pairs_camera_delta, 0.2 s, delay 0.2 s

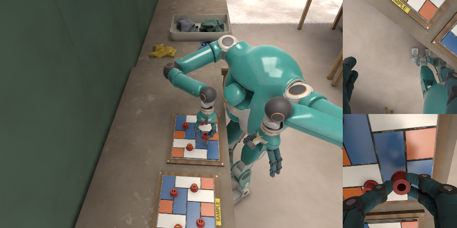R 166 102 1148, 2 79 61, 99 7 -12, 16, tips 0 -16 145, 12 16 146, -12 17 146. L 315 149 821, 5 69 72, -46 -62 63, 126, tips 0 75 145, 12 -74 147, -12 -74 147. Base. Camera 995, -5 -69 -72

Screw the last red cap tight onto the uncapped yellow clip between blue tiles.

R: position x=+11 y=+6 z=-8 rotation rx=-0.6 ry=-1.3 rz=-1.4 grip=-15 thumb thumb_x=+0 thumb_y=+15 thumb_z=-6 index index_x=+0 index_y=-12 index_z=-4 middle middle_x=+0 middle_y=-12 middle_z=-4 | L: position x=+0 y=+0 z=+0 | base forward=+0 left=+0 turn_left=+0.0
